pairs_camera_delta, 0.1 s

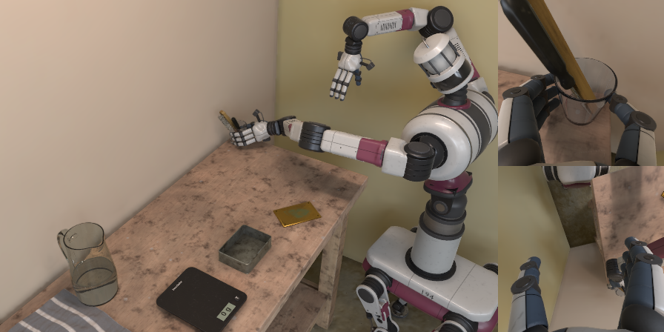R 378 -297 1871, 0 82 58, -67 43 -60, 126, tips 0 -75 145, 23 74 147, 0 74 147, -23 74 147. L -43 -140 2097, -88 10 47, 35 -55 76, 73, tips 0 48 145, 23 -43 147, 0 -43 147, -23 -42 147. Camera 1144, 0 -82 -58

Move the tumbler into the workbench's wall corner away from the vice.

R: position x=+0 y=+0 z=+0 | L: position x=+1 y=+0 z=+0 grip=+31 thumb thumb_x=+0 thumb_y=+14 thumb_z=+0 index index_x=+0 index_y=-18 index_z=+0 middle middle_x=+0 middle_y=-18 middle_z=+0 ring ring_x=+0 ring_y=-19 ring_z=+0
